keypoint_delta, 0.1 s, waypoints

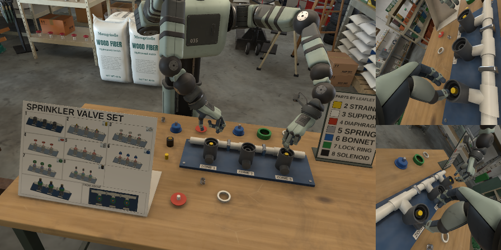R 103 563 765, -1 100 0, 100 1 -4, 41, tips 13 13 104, 20 67 106, 5 66 106, -8 34 55. L 380 587 724, -1 100 -1, 76 1 64, 16, tips 13 -26 104, 20 -52 105, 5 -57 107, -9 -35 48. Base. Camera 707, 3 58 81, 100 -4 0

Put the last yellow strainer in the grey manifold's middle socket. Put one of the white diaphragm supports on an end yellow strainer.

R464498500514500501488499502t500507500i500493500m500495500r500500500 L496479525506499507492499495t500507500i500492500m501497498r500501505 B500499500
